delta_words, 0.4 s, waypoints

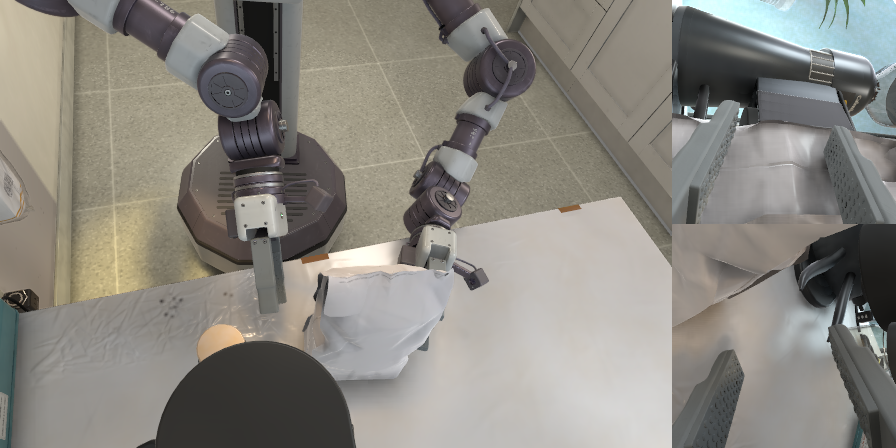R -23 576 251, 18 53 -83, -11 -83 -55, 60. L 172 565 220, -20 -22 -95, 4 -97 22, 60. Camera 693, 8 83 55, 100 -10 0

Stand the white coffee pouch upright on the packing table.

R right 0 L right 0 tipaway 0 open 1
